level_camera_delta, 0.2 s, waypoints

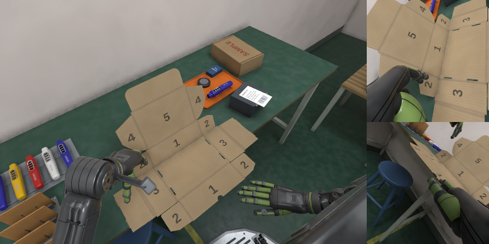R 251 733 223, -30 95 11, -91 -32 28, 29, tips 55 104 74, 27 143 97, 5 154 102, -17 142 101, -39 123 85. L -152 552 254, -5 100 -6, -22 -7 -97, 96, tips 15 12 123, 24 -106 124, 6 -106 125, -10 -40 66, -22 -39 59. Base. Camera 1445, -2 77 64, 100 3 0

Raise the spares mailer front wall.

R492521494500500499501t500500500i499500500m500500500r499503496l500500501 L546508538503529499500t500500500i500499499m500500500r500500500l500500500 B500500500
